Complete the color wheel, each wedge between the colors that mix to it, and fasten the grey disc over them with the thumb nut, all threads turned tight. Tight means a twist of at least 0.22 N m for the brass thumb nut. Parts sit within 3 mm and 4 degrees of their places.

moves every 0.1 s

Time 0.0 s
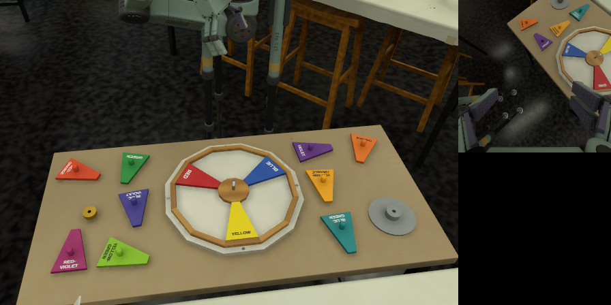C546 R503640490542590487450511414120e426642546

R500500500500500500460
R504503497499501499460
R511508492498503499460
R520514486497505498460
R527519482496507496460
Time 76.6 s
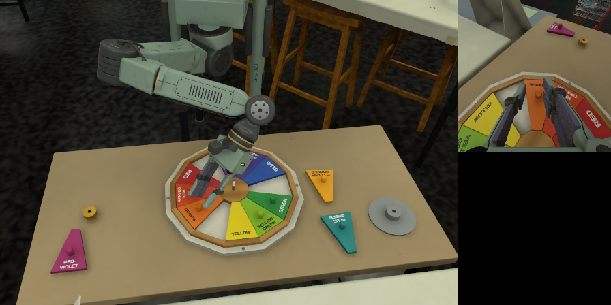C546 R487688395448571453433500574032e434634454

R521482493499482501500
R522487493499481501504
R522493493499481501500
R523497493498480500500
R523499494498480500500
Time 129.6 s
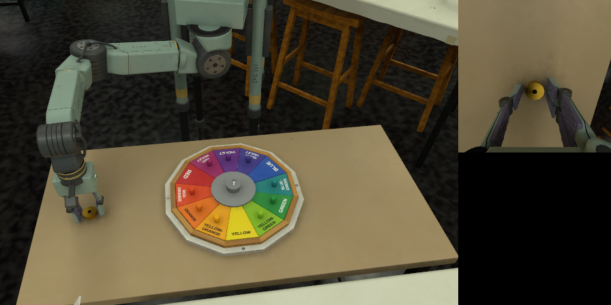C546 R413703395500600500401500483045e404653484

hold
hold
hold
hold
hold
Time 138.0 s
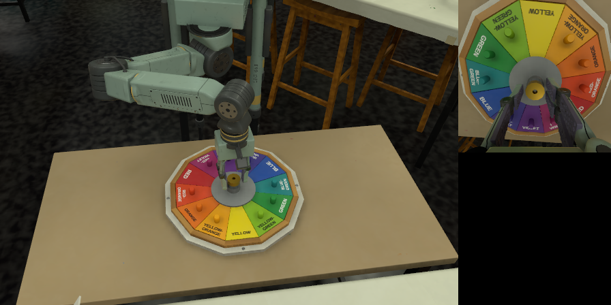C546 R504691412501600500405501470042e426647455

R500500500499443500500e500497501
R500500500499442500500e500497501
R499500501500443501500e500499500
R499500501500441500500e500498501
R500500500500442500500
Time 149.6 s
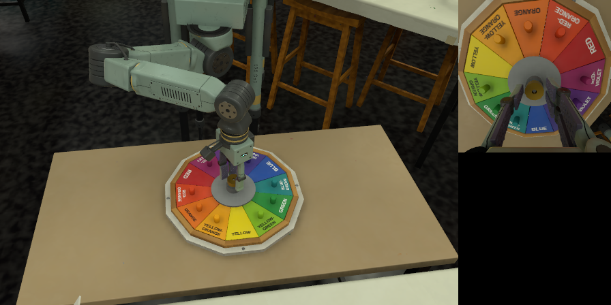C546 R504692412500600500439500579042e426639458

R500500500500442500500
R500500500500443500500
R500500501500443500500
R500500500499442500500e500503499
R500501500499443500500
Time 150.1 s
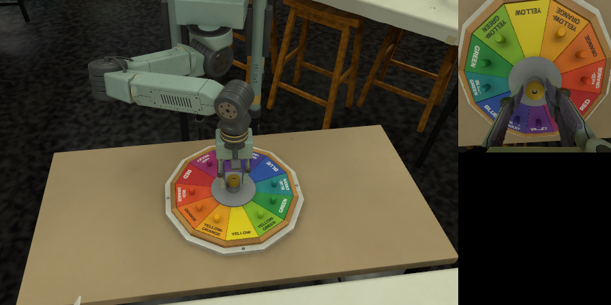C546 R504692412501600500401500486042e426647455

R500500500500444500500e500495502
R500500500500443500500
R499500500500442500500e500503499
R500500500500442500500e500499500
R500500500499442500500
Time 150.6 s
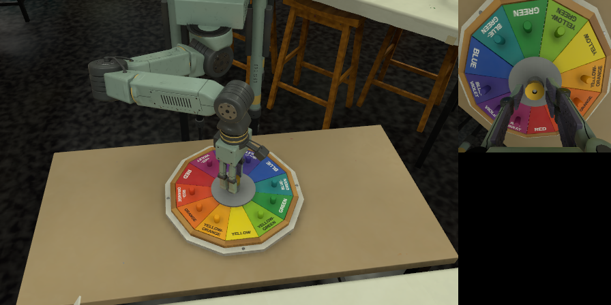C546 R504692412501600500461500408042e426647455

R500500500499442500500e500495502
R500501500500442500500
R500500500500442501500e501500499
R500500500500443500500e500497501
R500500500500443500500
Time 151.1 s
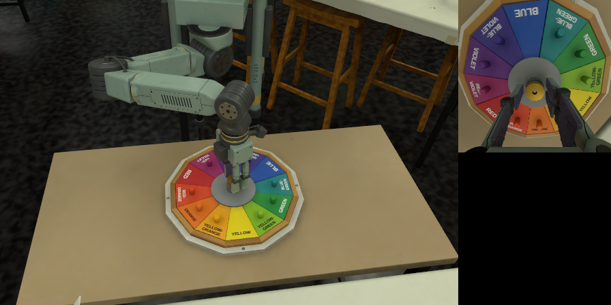C546 R504692412500600500560500420042e426647455

R500500500500443500500e500497501
R500500500499442500500e500498501
R500499500499442500500e499502500
R500500500500443500500e500500500
R500501500500442500500
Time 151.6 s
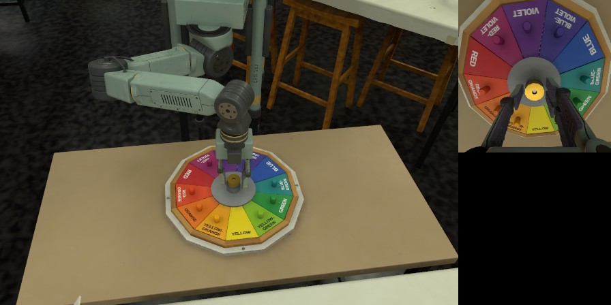C546 R504692412500600500599500511042e426647455

R500500500500444500500
R500500500500449500500
R500500499499459500500
R500500500499475500500
hold
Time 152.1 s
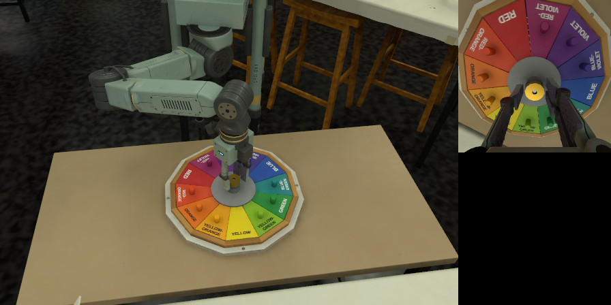C546 R503692412501600500569500573042e426653454

hold
hold
R500500500500516500480
R500500500501533500500e500486504
R500500500501546500500
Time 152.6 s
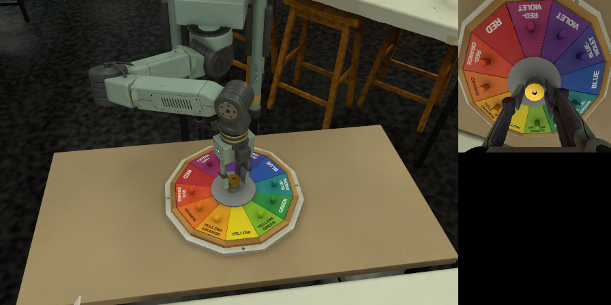C546 R504692412501600500588499548034e426651454

R500500500500553500500
R500500500500556500500
R500500500500558500500
R500500499500558500500
R500500499500558500500
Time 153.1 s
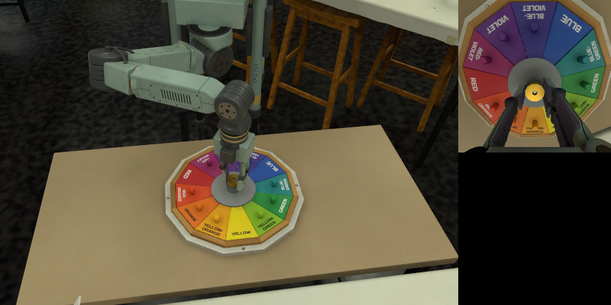C546 R504692413501600500587499451031e426642458

R500499499500558500500
R499499499500559500500e502493502
R499499499500557500500e500500500
R499499500501557500500e500503498
R499499500501557500500e500500500
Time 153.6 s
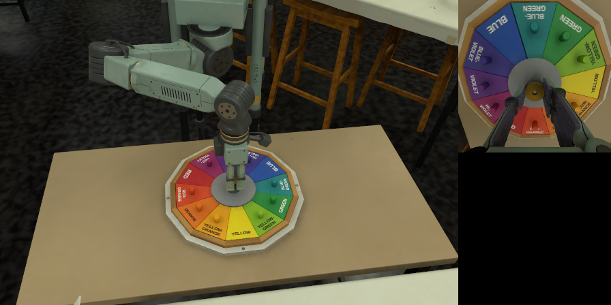C546 R504692412501600500501500400031e426638459

R499499500501557500500e500503499
R499499500501557501500
R499499500501557501500e500501499
R499499501501557500500e499501500
R499499501501558500500e499505498
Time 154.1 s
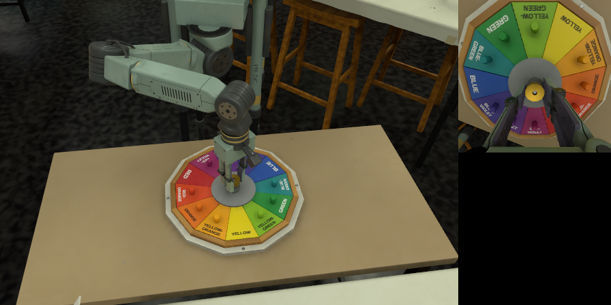C546 R504692412501600499415500448031e426638459

R499499501501557500500e499499501
R499499502501558500500e500500500
R499499502501558500500e499499501
R499499502501556499500e500503499
R500499502501557499500e499502500
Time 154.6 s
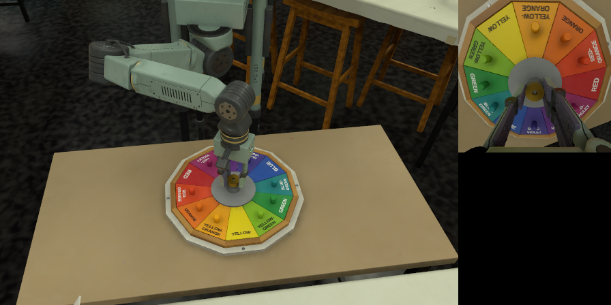C546 R504692412500600499412500548031e426637459

R500499502501558499500e500498501
R500499502501557499500e499500501
R500499502501557499500
R501499502500549499500e501490505
R501499501500538500510e501495502
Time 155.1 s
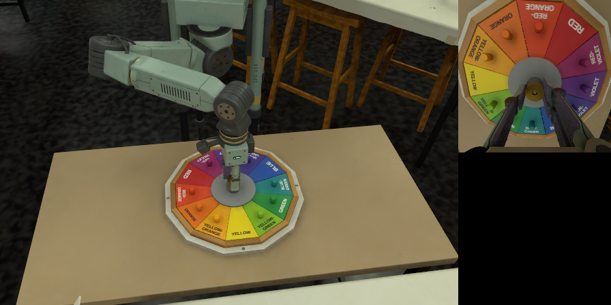C546 R503692412500600500489500599031e427635460

R501499501500509500500
R501499501500477500500e498514494
R501500501500456500500
R500501500500447500500
R500500500500443500500
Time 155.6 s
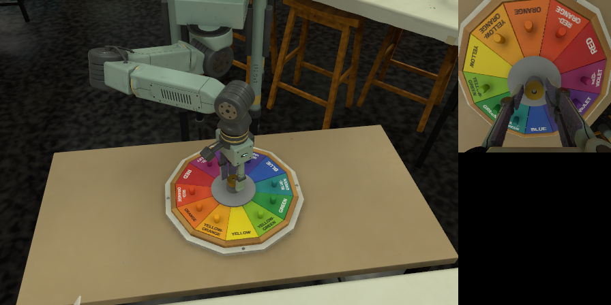C546 R504692412501600500438500579041e426641458

R500500500500442500500
R500500500500442500500
R500501500500441500500e500508497
R500500500499442500500
R500500500499442500500e500498501
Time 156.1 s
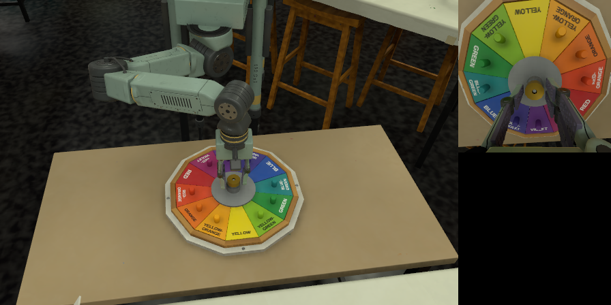C546 R504692412501600500401501486041e425648455

R500500500500442500500e500497501
R500500500500443500500
R500500500500443500500e500499500
R500500500500443500500
R500499500499443500500e500495502
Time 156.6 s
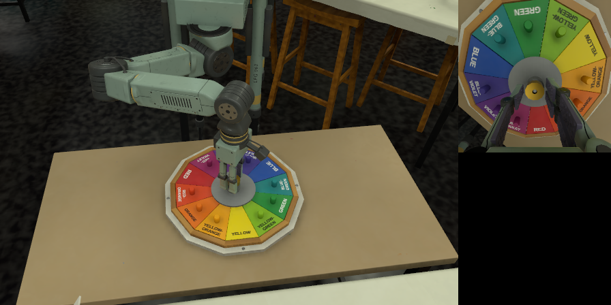C546 R504692412501600500462501408041e426647455

R500500500499442500500e499497502
R499500500500442500500
R500500500500442500500e500500500
R500501500500442500500
R500500500499443500500e501496501
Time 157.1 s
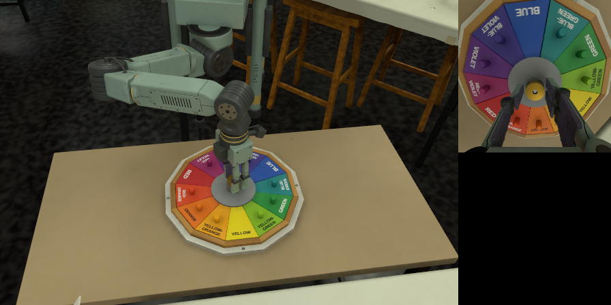C546 R504692412501600500561500421041e425648455

R500500500500443500500e500496501
R500500500500442501500
R500500500499442500500e501499500
R500500500500443500500e499500501
R499499500500443500500e500503499
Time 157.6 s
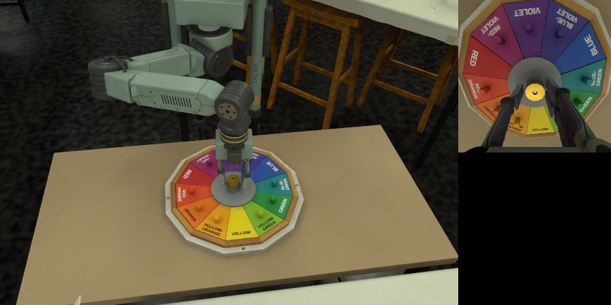C546 R504692412500600500599500512041e425647456

R501500500500444500500e500499500
R500501500500449500500
R500500500499458500500
R500500500500475500500
hold
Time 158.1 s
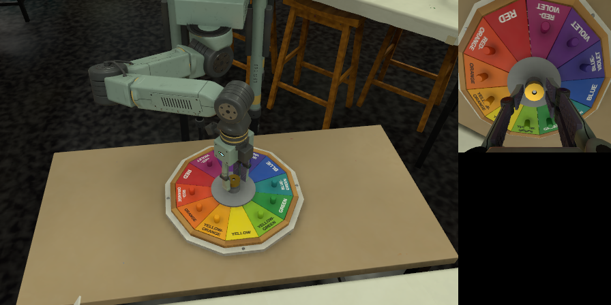C546 R504692412500600500567499574041e426650455

hold
hold
R500500500500516500480e499493503
R500500500500534500500
R500500500500548500500
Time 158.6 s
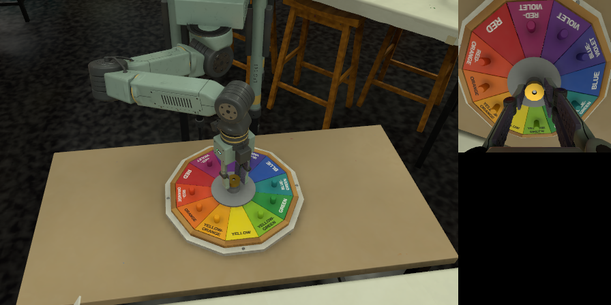C546 R504692412500600500587500550033e426647455

R500500500500554500500
R500500500500557500500
R500500500500558500500e502477509
R500500500500558500500e502480508
R500500500500557500500e500495502
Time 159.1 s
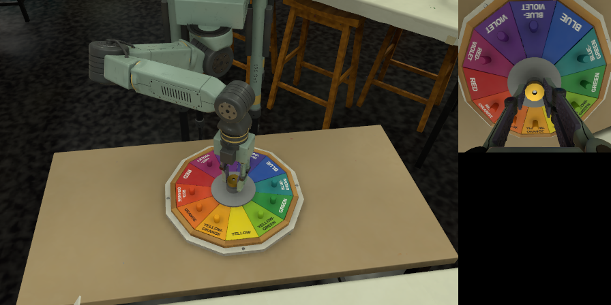C546 R504692412500600500587500451032e426637459

R500500500500557500500e500500500
R500500500500558500500e499503499
R500500500500558500500
R499500500501558500500e499501500
R499500500501557500500e499500501
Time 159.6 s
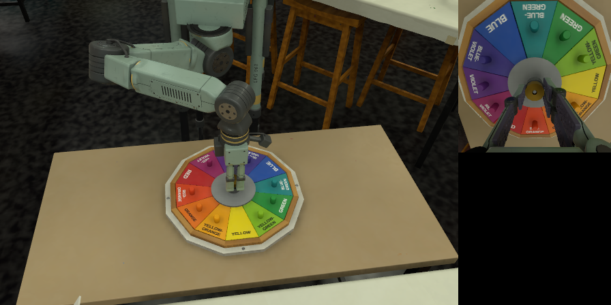C546 R504692412500600500501500400032e426637459

R499500500500557500500e499505499
R499500501500558500500e500500500
R500500501501558500500e499503499
R500500501501558500500e500499500
R500499500501557499500e500501500
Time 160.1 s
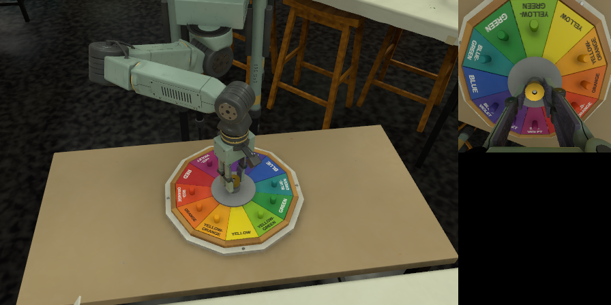C546 R504692412500600500414500449031e426638459

R500499500500557499500e499500501
R500499500500557499500e499503500
R500499500500558499500e499501500
R500499500500557499500e500497502
R500499500500558499500e499500501
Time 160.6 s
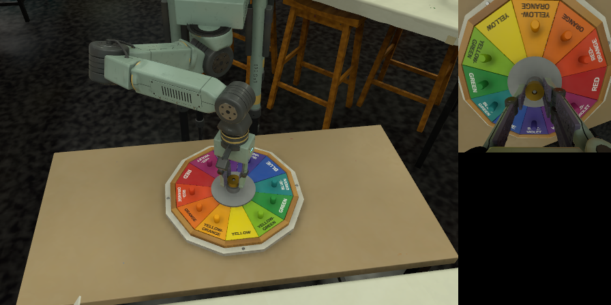C546 R504692412500600500412500547031e426637459

R500499500500559499500e499501501
R500499500500559499500e498504499
R500499500500556499500
R500499500500550500500
R500499500500540500510e502487506
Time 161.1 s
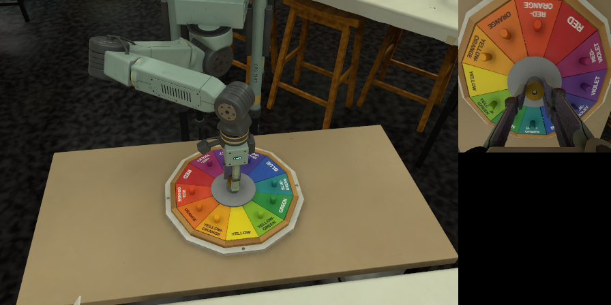C546 R504692412500600500490500600031e427635460

R500499500500509500500
R500499500500479500500
R500500501500457500500
R500501501500448500500
R500501500500446500500
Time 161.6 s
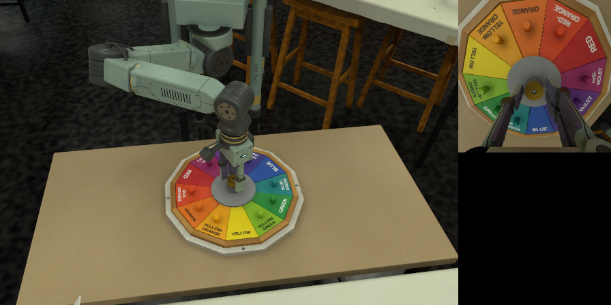C546 R504692412501600500441500581041e426639459

R500500500499446500500e499521492
R500500500499444500500
R500500500500445500500
R500500500500445501500e501502498
R500500500499446500500
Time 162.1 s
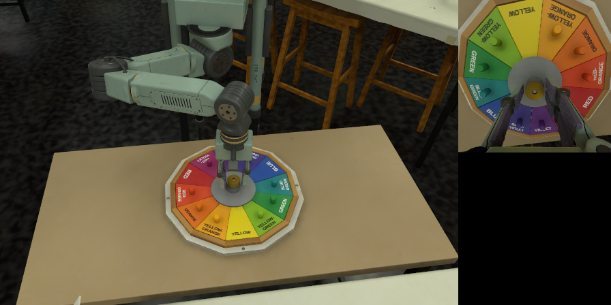C546 R504692412500600500400500494041e426647456

R500500500499446500500e500502499
R500501500500446500500e500497501
R500500500500444501500
R500500500500445500500e501499500
R500500500500445500500e500498501
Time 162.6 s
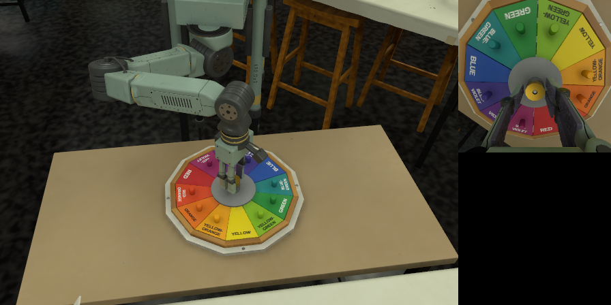C546 R504692412500600500450500413041e426647455

R499500500500445500500
R500499500500446500500e499498501
R500500500500445500500
R500500500499446500500e500500500
R501501500500445500500e500497501
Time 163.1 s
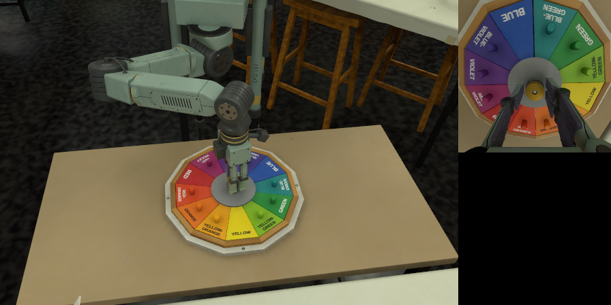C546 R504692412501600500545500411041e425648455

R500500500500445500500
R500499500500445500500e500500500
R500500500499445500500e500498501
R499500500499446500500
R500500500500445500500e500497501
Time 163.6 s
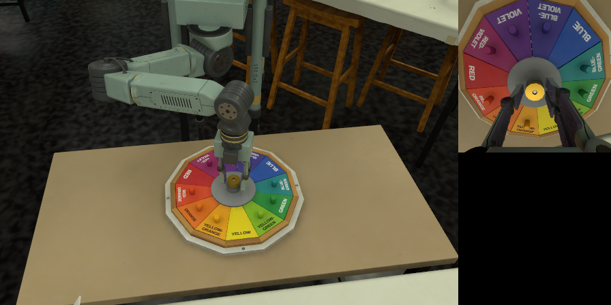C546 R504692412501600500599499489041e425648455

R500501500500446500500
R500500500500453500500
R500500500500460500500e500509497
R500500500500476500500
hold
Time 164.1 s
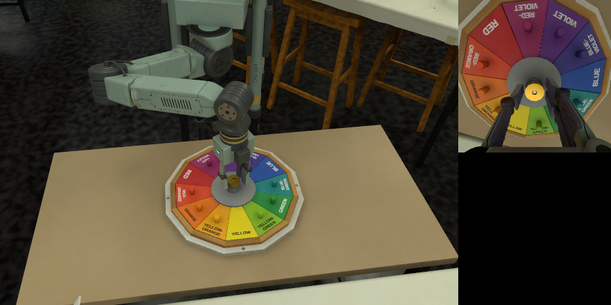C546 R504692412501600500585499553041e425650455

R500500500
hold
R500500500500502500481
R500500500500512500500
R500500500500525501500
R500500500500536501500
